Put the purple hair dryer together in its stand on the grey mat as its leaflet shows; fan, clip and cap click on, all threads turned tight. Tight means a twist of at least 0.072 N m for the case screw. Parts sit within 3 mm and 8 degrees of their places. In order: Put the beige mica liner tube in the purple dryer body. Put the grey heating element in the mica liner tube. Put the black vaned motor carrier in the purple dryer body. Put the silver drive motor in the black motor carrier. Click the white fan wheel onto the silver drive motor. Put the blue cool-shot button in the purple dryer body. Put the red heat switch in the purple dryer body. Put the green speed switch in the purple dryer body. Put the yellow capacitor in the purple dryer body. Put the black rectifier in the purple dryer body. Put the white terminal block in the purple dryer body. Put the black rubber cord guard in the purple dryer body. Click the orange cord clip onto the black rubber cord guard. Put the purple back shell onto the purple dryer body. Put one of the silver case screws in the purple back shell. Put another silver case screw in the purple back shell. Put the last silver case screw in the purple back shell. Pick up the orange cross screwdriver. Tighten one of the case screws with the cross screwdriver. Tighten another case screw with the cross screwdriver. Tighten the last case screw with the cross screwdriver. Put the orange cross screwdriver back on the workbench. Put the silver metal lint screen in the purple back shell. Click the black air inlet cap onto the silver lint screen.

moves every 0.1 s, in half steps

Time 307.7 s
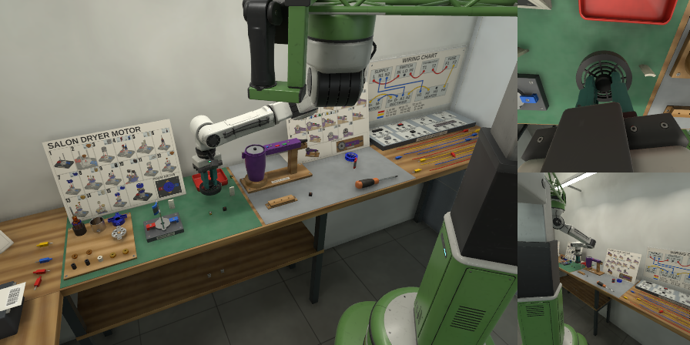C534 R447681501499600500581500558024e531611516

R528394515500512500500e529450527
R545404527500512500500e549452525
R559414535498512498500
R573426543498512498500
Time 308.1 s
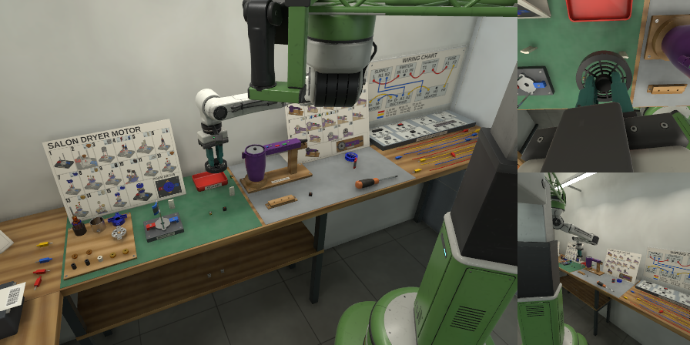C534 R455661506499600500586501551024e541601521

R581440548500512500500
R589452552500512500500
R591464554500510498500e594470492
R593476556500510498500e592472486
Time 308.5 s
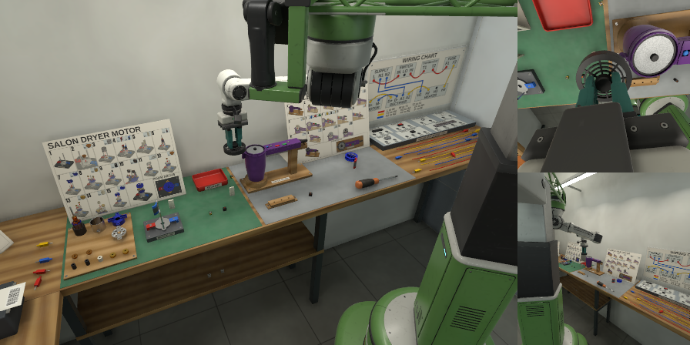C534 R474650517499600500590501544024e560596521

R591490552500512498500
R573506541500510500500
R547516527500506500500
R522520514
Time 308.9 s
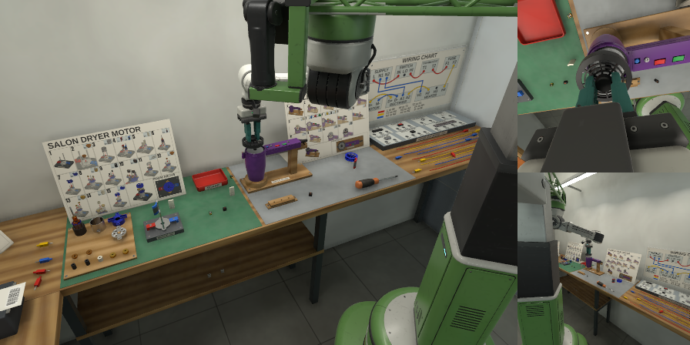C534 R489650526499600500593501538024e575594517

R508518504
hold
hold
hold
